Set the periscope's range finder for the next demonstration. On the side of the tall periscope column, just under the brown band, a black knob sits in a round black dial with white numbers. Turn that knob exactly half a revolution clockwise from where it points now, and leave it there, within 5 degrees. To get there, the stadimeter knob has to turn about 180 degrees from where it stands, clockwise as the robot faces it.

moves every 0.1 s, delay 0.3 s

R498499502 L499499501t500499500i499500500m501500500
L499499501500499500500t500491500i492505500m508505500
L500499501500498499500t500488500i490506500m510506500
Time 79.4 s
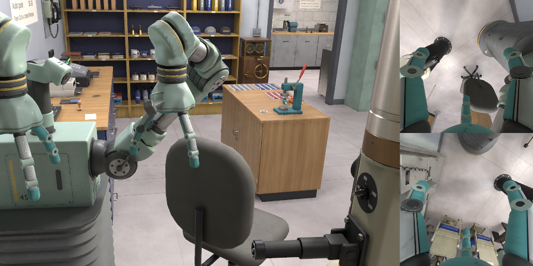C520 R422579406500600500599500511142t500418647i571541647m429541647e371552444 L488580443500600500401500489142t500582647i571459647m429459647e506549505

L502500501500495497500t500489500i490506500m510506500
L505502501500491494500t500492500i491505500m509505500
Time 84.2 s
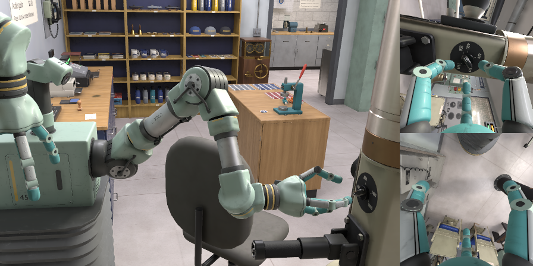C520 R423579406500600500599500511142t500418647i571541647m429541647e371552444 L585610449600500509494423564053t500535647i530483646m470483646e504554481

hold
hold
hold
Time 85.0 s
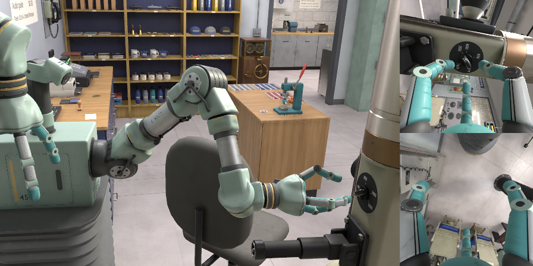C520 R422579406500600500599500511142t500418647i571541647m429541647e371552444 L585610449600500509494423564053t500535647i530483646m470483646e504554481

L517500502t500496500i497501500m503501500e509509500
L514500503t500496499i496502499m504502499e508508500
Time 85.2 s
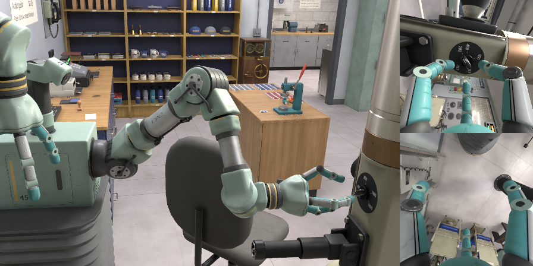C520 R423580407500600500599500511142t500418647i571541647m429541647e372552444 L588610449600500509494423564053t500535647i530483646m470483646e505555481

L511499503t500488496i486508495m514508495e507507500
L507498502t500496500i497502500m503502500e505506500
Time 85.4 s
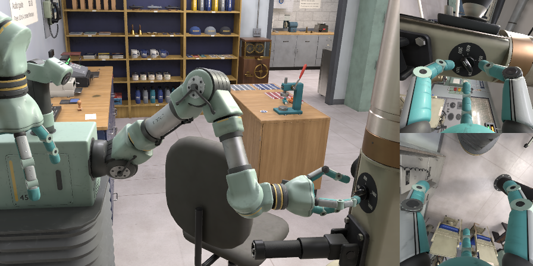C520 R423579406500600500599500511142t500418647i571541647m429541647e371552444 L590610449600500509494424564053t500535647i530483646m470483646e506555481

L504498501t500501501e504505499
Lt500492498i491505497m509505497
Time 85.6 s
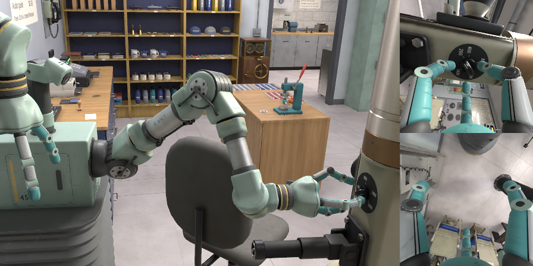C520 R423579406500600500599500511142t500418647i571541647m429541647e371552444 L593611449600500509494424565047t500531646i527484646m473484646e507557482

L500498501t500501501i501499502m499499502
Lt500494498i493504498m507504498
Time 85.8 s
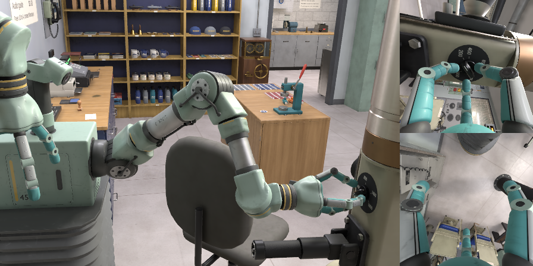C520 R423580406500600500599500511142t500418647i571541647m429541647e371552444 L595611450600500509494424565038t500527646i523487645m477487645e508557482

Lt500502502i503498503m497498503
Lt500492501i494504501m506504501
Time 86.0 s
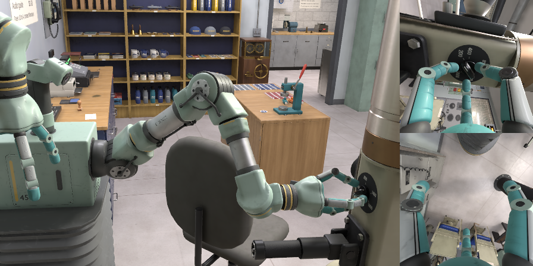C520 R423579406500600500599500511142t500418647i571541647m429541647e371552444 L595611449600500509494424565028t500523645i518489644m481489644e508558482

Lt500492502i493504502m507504502
Lt500490501i492505501m508505501
Lt500489495i485508492m515508492
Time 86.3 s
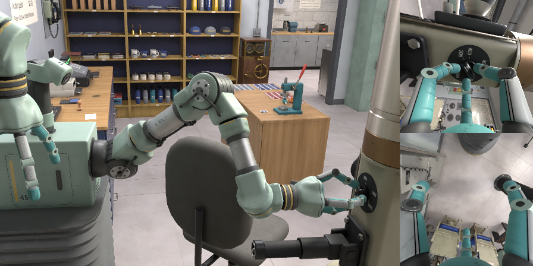C520 R423579406500600500599500511142t500418647i571541647m429541647e371552444 L595611449600500509494424565028t500523645i519489645m481489645e508558482

Lt500480488i476514482m524514482
L499498501501500500500
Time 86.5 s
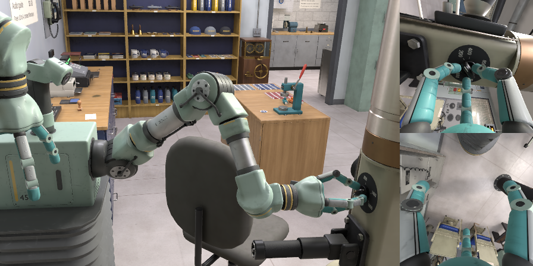C520 R423579406500600500599500511142t500418647i571541647m429541647e371552444 L595611449600500509494424565022t500519647i516491647m484491647e508558482

L498498501503500500500t500481489i485512488m515512488
L497499501510500501500t500478485i482515484m518515484
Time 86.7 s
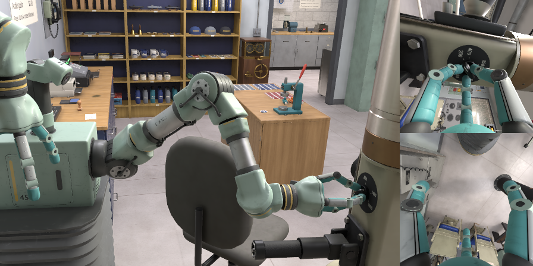C520 R422579407500600500599500511142t500418647i571541647m429541647e371552444 L595611450600500509494424565014t500516647i512493647m488493647e508558482

L497499501518500502500t500476484i480517482m520516482e501502498
L497499501529500503500i480518481m521517481e501502498
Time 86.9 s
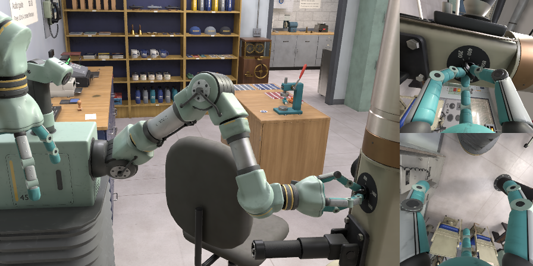C520 R423579407500600500599500511142t500418647i571541647m429541647e371552444 L595611450600500509494424564006t500515646i507494643m493494643e508558482

L497499502540500504500t500474483i479519480m522518480
L496499502549500505500t500473482i478519479m523518479e492498486
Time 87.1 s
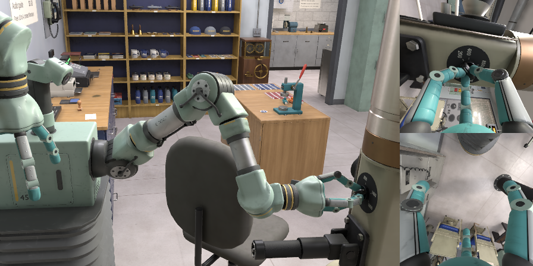C520 R423579406500600500599500511142t500418647i571541647m429541647e371552444 L595611450600500509494421562006t500515645i506493643m493494643e508557482

L496499502556500506500i479519479m522519479e492498486
L496498502560500506500e496500493
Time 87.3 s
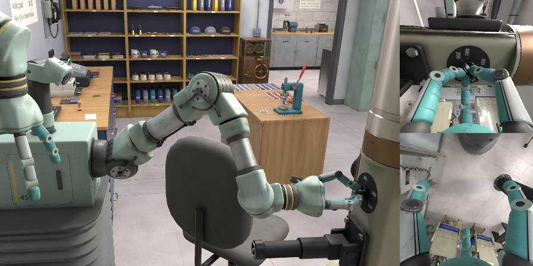C520 R423579406500600500599500511142t500418647i571541647m429541647e371552444 L596611450600500509495413549006t500515645i506494643m493494643e508557482

L496498503562500506500e498501496
L496498502563500506500e501502501
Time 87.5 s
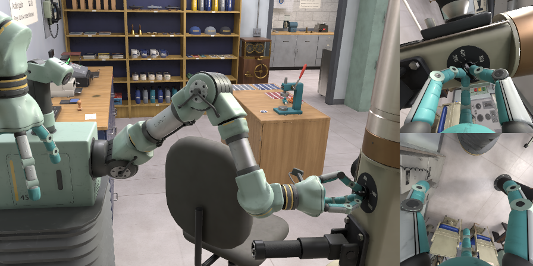C520 R423579406500600500599500511142t500418647i571541647m429541647e371552444 L595611450600500509498401515006t500515645i506494643m494494643e506556479

L496497502563500507500i480520480m521519480e501501501
L496497502563500507500e500500499
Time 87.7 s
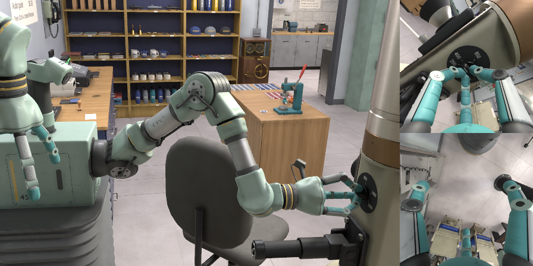C520 R423579406500600500599500511142t500418647i571541647m429541647e371552444 L595611451600500509501401487006t500515645i506494643m494494643e505556478

L496497501563500507500e500500499
L496497501562500506500e501501499
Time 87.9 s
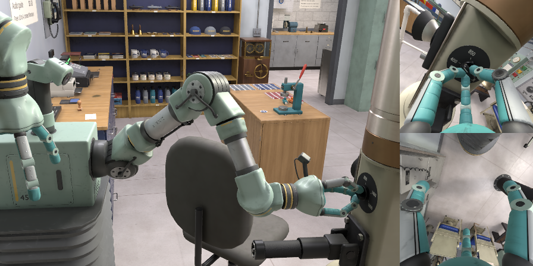C520 R423579407500600500599500511142t500418647i571541647m429541647e371552444 L595611451600500509505418443006t500515645i506494643m494494643e505556479

L497497501562500506500t500473481i481521480m520519480e502501500
L497497500561500506500e500501498
